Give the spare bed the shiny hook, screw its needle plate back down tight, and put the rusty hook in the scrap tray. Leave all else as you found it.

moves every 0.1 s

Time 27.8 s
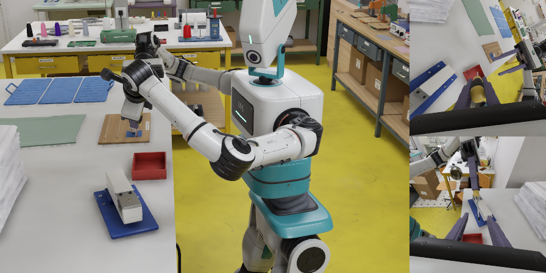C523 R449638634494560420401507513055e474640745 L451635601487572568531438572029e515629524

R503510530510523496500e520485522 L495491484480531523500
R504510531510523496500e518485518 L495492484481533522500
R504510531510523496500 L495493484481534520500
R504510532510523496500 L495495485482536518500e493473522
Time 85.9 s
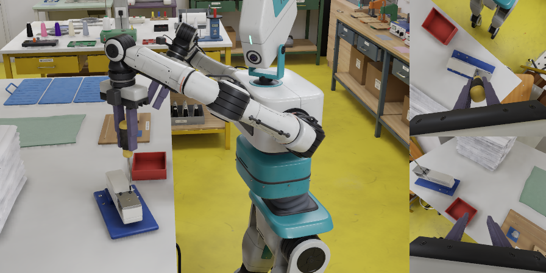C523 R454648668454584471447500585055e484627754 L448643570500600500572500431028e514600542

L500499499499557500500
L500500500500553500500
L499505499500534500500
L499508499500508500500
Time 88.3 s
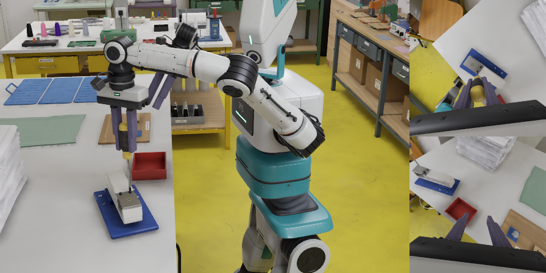C523 R454648668454584471447500585055e484627754 L448644570500600500405500532029e519588550

L500502500500442500500e500501499
L500502499500446499500
L500502499501466500500
L500502500500488500500
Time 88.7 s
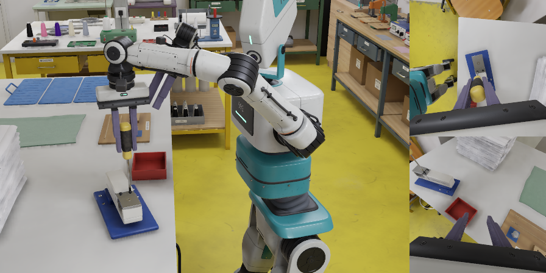C523 R454648668454584471447500585055e484627754 L448644569500600500404500471029e520587550

hold
hold
L500498499500504500500
L500494500500512500500
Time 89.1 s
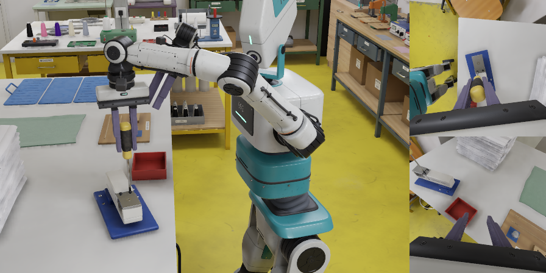C523 R454648668454584471447500585055e484627754 L448644569500600499404500474028e520587551

L500494500500530500500
L500497501500548500500
L499499500500556500500
L499500501500557500500
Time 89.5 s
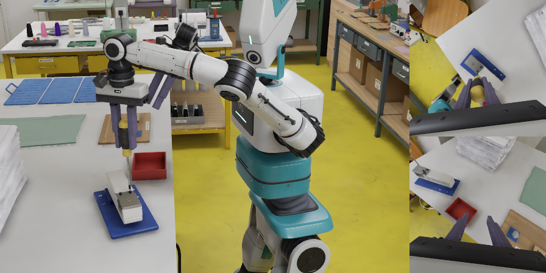C523 R454648668454584471447500585055e484627754 L447642570500600500410500543028e518590548

L500500501500557500500
L500500501500557500500
L501500501500557500500
L501500501500557500500e498505495
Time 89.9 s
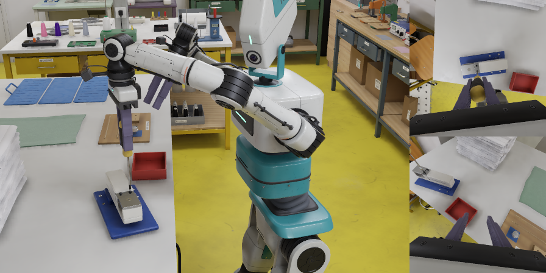C523 R454648668454584471447500585055e484627754 L448642570500600500474500596028e516594546

L501500500500558500500
L501500500500558500500
L500500500500557500500
L501500500500557500500
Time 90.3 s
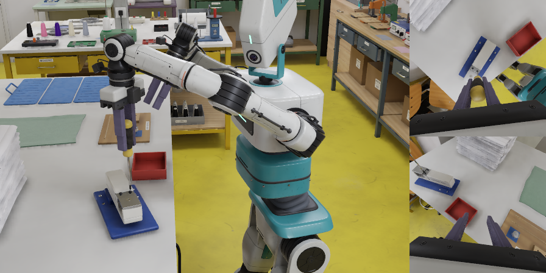C523 R454648668454584471447500585055e484627754 L448642570500600500556500583028e515597544

L501500500500557500500e499505497
L501500500500557500500
L501499499500557500500
L501500499500558500500
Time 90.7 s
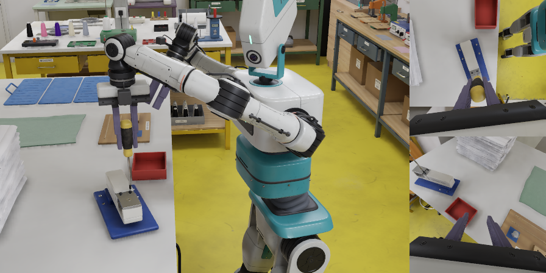C523 R454648668454584471447500585055e484627754 L448642570500600500599500511028e514600542

L500500499500558500500e501499500
L500500500499557500500
L500499500499557500500e500501500
L500500499500558500500e502499500
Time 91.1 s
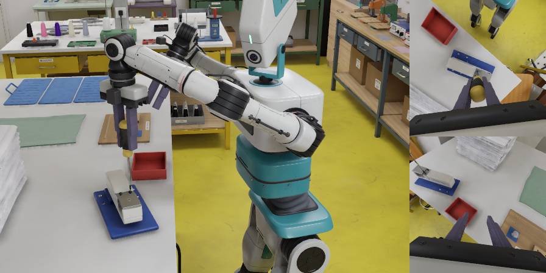C523 R454648668454584471447500585055e484627754 L448643570500600500572500431028e513600542

L500500499500557500500
L500500499500553500500
L500504500500534500500
L500507500500508500500
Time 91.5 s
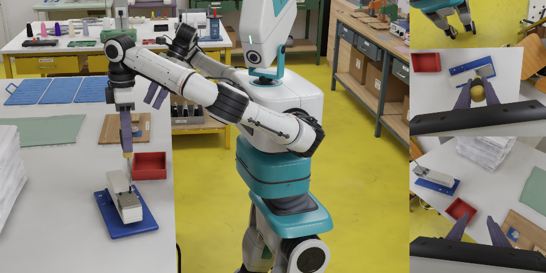C523 R454648668454584471447500585055e484627754 L448644570500600500519500402028e513602541

L500506500500477500500e503497499
L501503500500454500500e504493501
L501502501500444499500
L500501501500441499500
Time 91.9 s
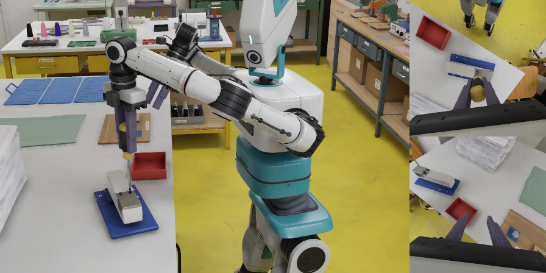C523 R454648668454584471447500585055e484627754 L448644570499600500576500435029e514600541

L500501501500441499500e503492505
L500501501500441499500
L500502501500442500500
L500502501500442500500
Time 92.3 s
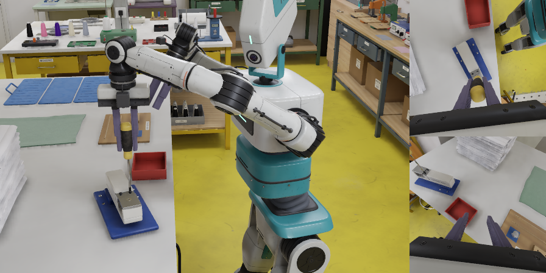C523 R454648668454584471447500585055e484627754 L448644570499600499598501518029e516596543

L500502500501442499500e504491505
L499502500501442499500
L499502501500442499500
L499502501500442500500
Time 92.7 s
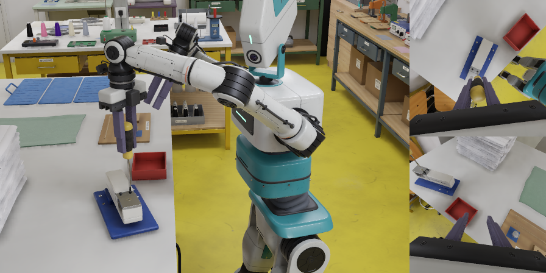C523 R454648668454584471447500585055e484627754 L448644570500600499549500587029e517593545

L500501500500441500500
L499501499501441500500
L499501499501442500500
L499501500500442500500
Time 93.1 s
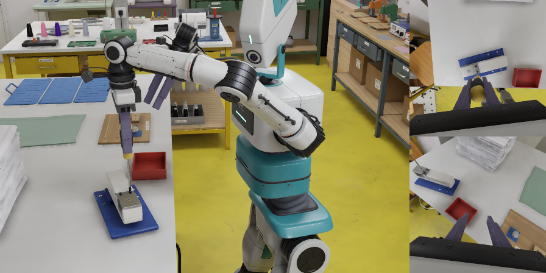C523 R454648668454584471447500585055e484627754 L448644570500600500464500593029e518590547

L500501500500442499500
L500501499500442500500
L500501499500442500500
L500501499500442500500e501498503
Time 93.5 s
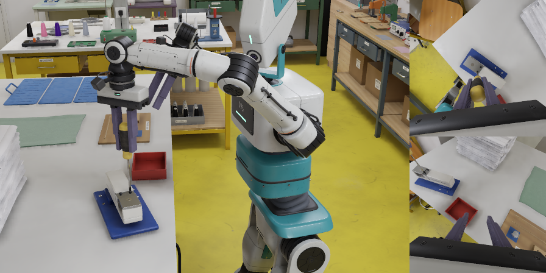C523 R454648668454584471447500585055e484627754 L448644570500600500409500542029e520587550

L500501499500442500500e499503498
L500501499500446500500
L500501499500466500500
L500501500500488500500
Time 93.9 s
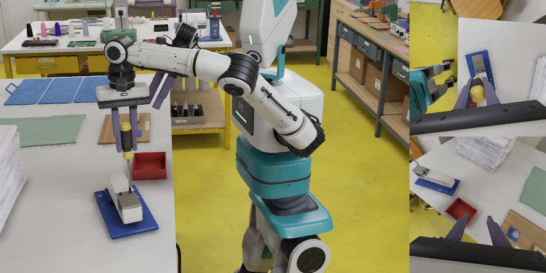C523 R454648668454584471447500585055e484627754 L448644569500600500405500470028e520587550

L500501500500498500500
hold
R500500499 L499501500500501500500
R499501494500498500500 L499501500500505500500
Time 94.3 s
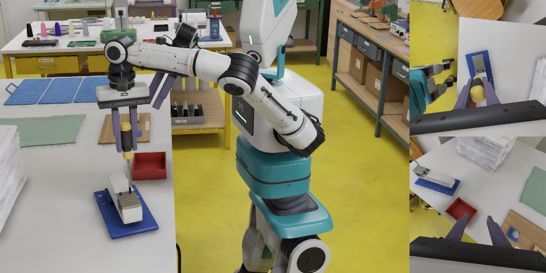C523 R454648668454584471447500585055e484627754 L448644569500600500405500470028e520587550

R498502486500495500503 L500500500500508500500
R497504474500490500500 L500494500500507500500
R497505461500486500504 L500488500
R496507450500482500500 L500485499500502500500
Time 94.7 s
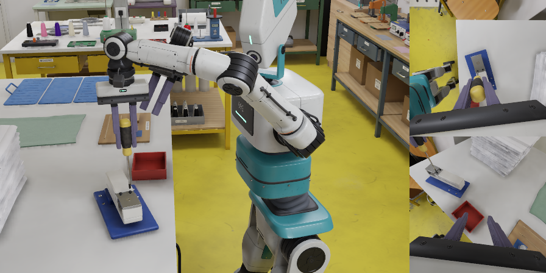C523 R453650654460584464433500574059e478627748 L448641569500600499402500478028e520587551

R495508443500479500504e474500467 L501485497500505500500
R496508439499477500500e475501462 L503488489498518500500
R496507439499477501500e476504460 L506492481496530501500
R496508439499477501500e478507458 L508495476495536502500
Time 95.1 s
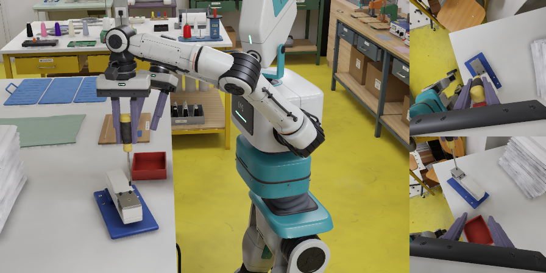C523 R451653632472584454414500551063e467628731 L449637565499600497400499503028e521587550

R496508439499477501505e481507455 L509496474494538502500
R496508440499477500500e484507453 L509497471493537503500
R496508440499478500500 L510499467492535505500
R496507440499478501500 L511500463491533509500
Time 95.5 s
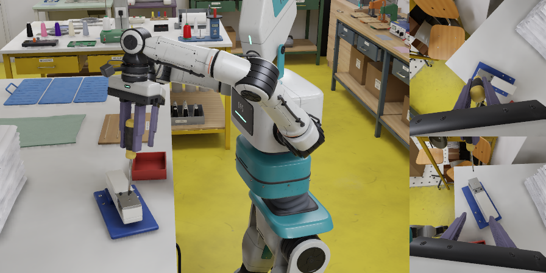C523 R449657602492584447401501515068e459630709 L454636550488599488421497561028e530587539

R496508440499477501505 L511502459490531511500
R496508441499477501500 L512503456490529513500
R495508442499478501500 L512504456490527514500e547533453
R496507447499480500500 L511503461490524514500e543539459
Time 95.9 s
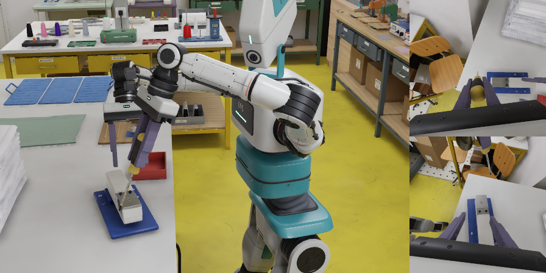C523 R448661577511584447402501481073e460632683 L459637532461591484454496589028e550596520

R496506454499483500500 L509503466491520512500e537536470
R497504467499488501500 L507502476494514508500e528528481
R498502478499492501503 L505501485496509505500e518519489
R498500489499496501500 L502500493498505503500e510510495
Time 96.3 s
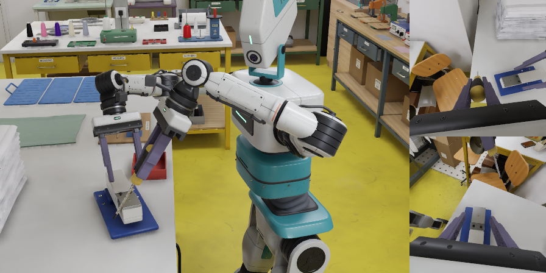C523 R447663564520584450407501464073e467629661 L462638522448584485473500596028e563609510

R498500496499498501500 L500499497499502501500
hold
hold
L501500500500500500500
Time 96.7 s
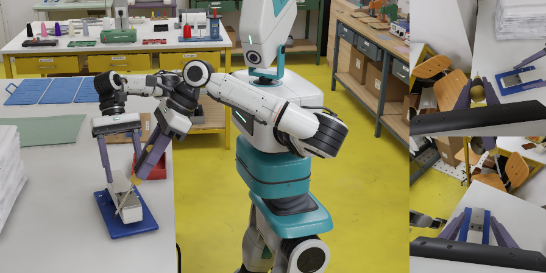C523 R447663563520584449407500463076e468629660 L462638522448584485474500596028e563609510

hold
L500500500
hold
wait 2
R501507496500500500494
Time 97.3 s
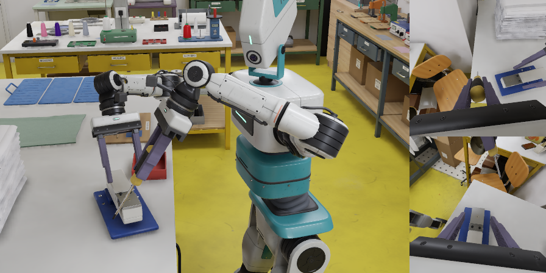C523 R447663563520584449407500463076e468629660 L462638522448584486474500596028e563609510

R502515493500500500488
R503521492
R502522493500501500487
R502520495
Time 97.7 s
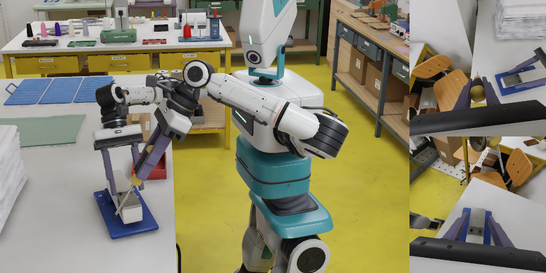C523 R448672560520584449407500464063e469633658 L462638522448584486474500596028e563609510

R501515497500500500500
R500509499
hold
R500501500
hold
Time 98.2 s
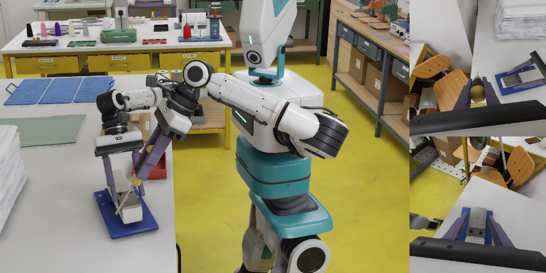C523 R448675559520584449407500464063e468636658 L462638522448584486474500597028e563609510

R500500500500500500475
hold
hold
hold
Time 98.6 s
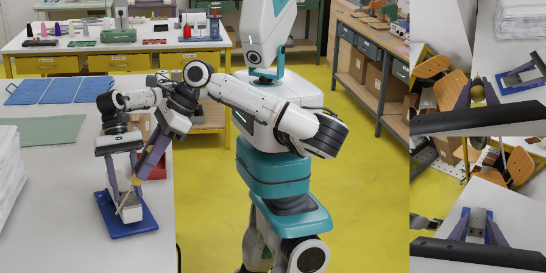C523 R448675559520584449407500464049e468636658 L462638522448584486474500596028e563609510

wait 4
R500494500
R500488500
R499484503
R497484508
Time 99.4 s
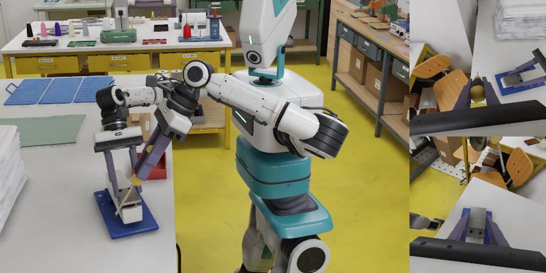C523 R448671560520584449407500464049e469634658 L462638522448584486474500596028e563609510

R492489521
R487495535
R484499542
R484500542
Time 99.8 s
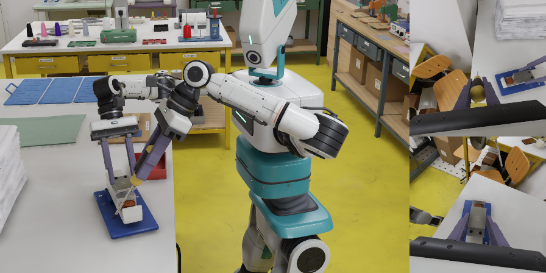C523 R443668573519584449407500464049e463634671 L462638522448584486474500597028e564609510

R485500541
R485500541
R485501540
R487502536
